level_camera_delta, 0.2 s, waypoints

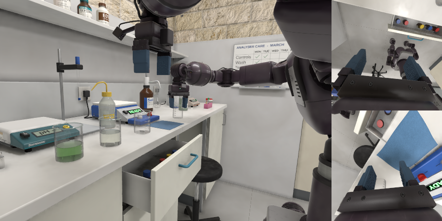R 66 110 926, 0 100 0, -95 0 -32, 59. L -32 -35 485, 0 100 0, 47 0 88, 94. Camera 400, 0 15 99, 100 -2 0

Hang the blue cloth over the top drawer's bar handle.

R496535498500502500500 L500500500
